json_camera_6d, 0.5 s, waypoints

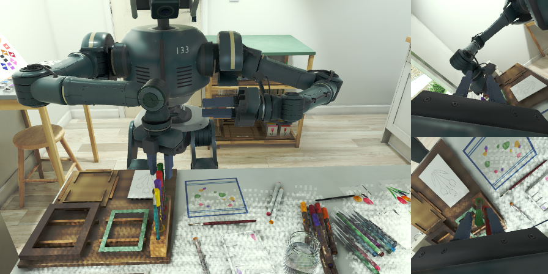R -114 88 794, 0 88 48, 92 19 -35, 34. L 3 -71 761, -100 1 -4, -3 46 89, 34. Base. Camera 601, 0 -88 -48
{"right": {"position": [-0.114, 0.088, 0.794], "rotation": [0.398, -0.443, 0.804, 0.918, 0.191, -0.349], "gripper": 0.034}, "left": {"position": [0.003, -0.071, 0.761], "rotation": [-0.030, -0.888, 0.459, -0.029, 0.459, 0.888], "gripper": 0.034}, "base": [0.000, 0.000, 0.000]}

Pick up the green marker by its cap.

{"right": {"position": [-0.114, 0.088, 0.794], "rotation": [0.395, -0.443, 0.805, 0.919, 0.188, -0.348], "gripper": 0.000}, "left": {"position": [0.003, -0.071, 0.761], "rotation": [-0.029, -0.888, 0.459, -0.029, 0.459, 0.888], "gripper": 0.034}, "base": [-0.001, 0.000, 0.000]}
